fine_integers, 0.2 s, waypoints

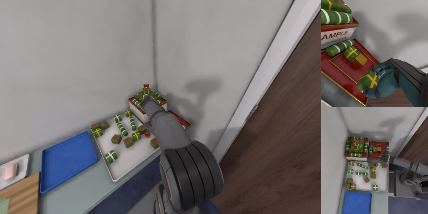R 332 -204 106, 0 1 -100, -7 -100 -1, 37, tips 13 14 104, 18 63 105, 3 64 105. Base. Camera 6 103 560, 62 -51 -59, -64 -77 0
33202,-20375,10618,-31305,1116,62,3676,1297,1392,10429,1798,6290,10522,341,6367,10541,0,0,0

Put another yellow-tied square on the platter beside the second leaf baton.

33506,-27149,9910,-31452,23,32,2265,1446,3083,10122,1750,5250,10318,345,5814,10422,13,-9,3
